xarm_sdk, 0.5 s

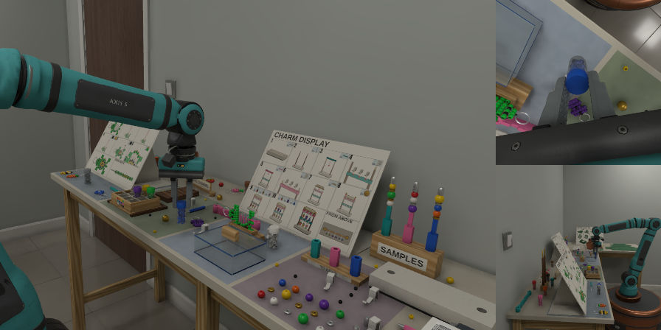R 417 -2 906, 0 0 -100, -67 74 0, 24. Base. Camera -167 -714 1233, 74 63 -23, 65 -76 5
arm.set_servo_cartesian([417.3, -1.9, 906.5, -180.0, 0.0, -138.0])
arm.set_gripper_position(186)
base.move(0.0, 0.0, 0.0)

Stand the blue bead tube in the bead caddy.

arm.set_servo_cartesian([440.5, 121.9, 954.8, -180.1, 0.0, -138.6])
arm.set_gripper_position(0)
